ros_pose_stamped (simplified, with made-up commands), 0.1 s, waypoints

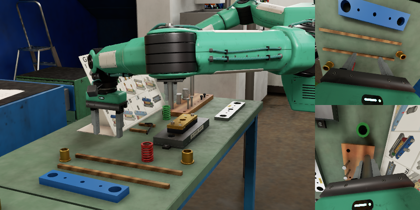R 668 -244 69, 0 0 -100, 97 26 0, 23. L 596 371 121, 1 0 -100, 100 0 1, 68. Base. Camera -46 1349 513, 42 -87 -26, -90 -43 -3
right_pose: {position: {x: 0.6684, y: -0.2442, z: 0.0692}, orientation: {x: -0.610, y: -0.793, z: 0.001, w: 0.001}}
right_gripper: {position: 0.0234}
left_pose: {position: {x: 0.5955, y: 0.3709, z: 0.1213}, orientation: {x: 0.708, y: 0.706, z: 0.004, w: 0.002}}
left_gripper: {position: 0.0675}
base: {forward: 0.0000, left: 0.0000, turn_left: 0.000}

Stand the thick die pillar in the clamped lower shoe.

right_pose: {position: {x: 0.6683, y: -0.2432, z: 0.0845}, orientation: {x: -0.607, y: -0.795, z: -0.001, w: -0.001}}
right_gripper: {position: 0.0000}
left_pose: {position: {x: 0.5955, y: 0.3707, z: 0.1216}, orientation: {x: 0.707, y: 0.707, z: 0.002, w: 0.000}}
base: {forward: -0.0005, left: 0.0000, turn_left: 0.000}
